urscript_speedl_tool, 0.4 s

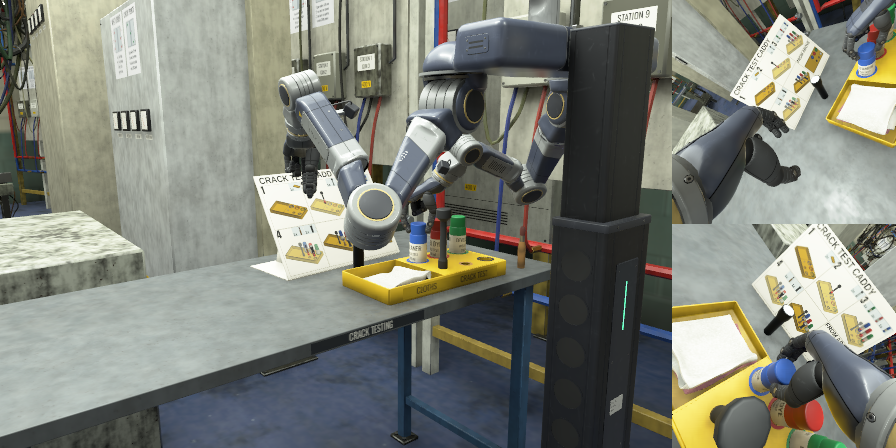R 210 291 1382, 0 100 0, -90 0 44, 34, tips 16 21 124, 24 70 125, 6 70 125, -10 43 56, -22 42 51. L -61 156 1177, -1 100 0, 6 0 -100, 56, tips 15 -12 125, 24 -82 125, 6 -82 125, -10 -40 66, -22 -39 59. Base. Camera 420, 0 20 98, 100 2 0

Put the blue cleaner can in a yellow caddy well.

speedl(in_tool([-0.006, -0.003, -0.059, 0.00, 0.00, 0.00]), a=5) # right
rq_move(122) # right
set_thumb([0.001, -0.028, 0.000]) # right
set_index([0.003, 0.026, 0.000]) # right
set_middle([0.000, 0.027, -0.002]) # right
set_ring([0.001, -0.006, 0.006]) # right
set_little([-0.001, -0.002, 0.005]) # right
speedl(in_tool([0.174, -0.138, 0.035, 0.07, -0.06, 0.55]), a=5) # left
rq_move(107) # left
set_thumb([0.000, 0.000, 0.000]) # left
set_index([0.000, 0.000, 0.000]) # left
set_middle([0.000, 0.000, 0.000]) # left
set_ring([0.000, 0.000, 0.000]) # left
set_little([0.000, 0.000, 0.000]) # left
set_base([0.000, 0.000, 0.000])
